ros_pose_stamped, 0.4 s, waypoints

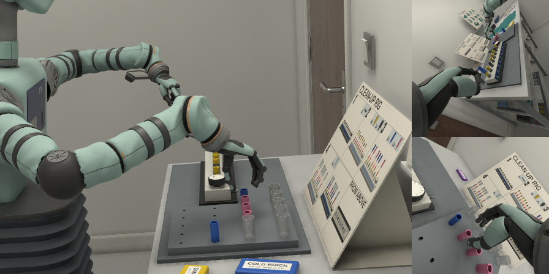R 596 -267 96, 6 2 -100, 95 31 7, 37, tips 12 15 105, 20 64 106, 6 64 105. L 429 287 145, 17 -20 -97, -62 74 -26, 0, tips 28 -65 80, 24 -92 102, 5 -34 53. Base. Camera 549 -1659 576, -2 97 -26, 100 0 -7
right_pose: {position: {x: 0.5965, y: -0.2670, z: 0.0961}, orientation: {x: 0.588, y: 0.808, z: 0.026, w: 0.020}}
right_gripper: {position: 0.0368}
right_thumb: {thumb_x: 0.0123, thumb_y: 0.0147, thumb_z: 0.1049}
right_index: {index_x: 0.0200, index_y: 0.0645, index_z: 0.1058}
right_middle: {middle_x: 0.0056, middle_y: 0.0637, middle_z: 0.1053}
left_pose: {position: {x: 0.4285, y: 0.2869, z: 0.1447}, orientation: {x: -0.339, y: 0.932, z: -0.123, w: 0.044}}
left_gripper: {position: 0.0000}
left_thumb: {thumb_x: 0.0277, thumb_y: -0.0655, thumb_z: 0.0796}
left_index: {index_x: 0.0242, index_y: -0.0922, index_z: 0.1021}
left_middle: {middle_x: 0.0045, middle_y: -0.0336, middle_z: 0.0535}
base: {forward: 0.0000, left: 0.0000, turn_left: 0.000}

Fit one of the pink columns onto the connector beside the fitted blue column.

right_pose: {position: {x: 0.5971, y: -0.2659, z: 0.0925}, orientation: {x: 0.588, y: 0.808, z: 0.025, w: 0.021}}
right_gripper: {position: 0.0370}
right_thumb: {thumb_x: 0.0124, thumb_y: 0.0140, thumb_z: 0.1049}
right_middle: {middle_x: 0.0055, middle_y: 0.0638, middle_z: 0.1053}
left_pose: {position: {x: 0.4284, y: 0.2870, z: 0.1447}, orientation: {x: -0.339, y: 0.932, z: -0.123, w: 0.044}}
left_thumb: {thumb_x: 0.0278, thumb_y: -0.0664, thumb_z: 0.0793}
left_index: {index_x: 0.0244, index_y: -0.0921, index_z: 0.1020}
left_middle: {middle_x: 0.0045, middle_y: -0.0341, middle_z: 0.0532}
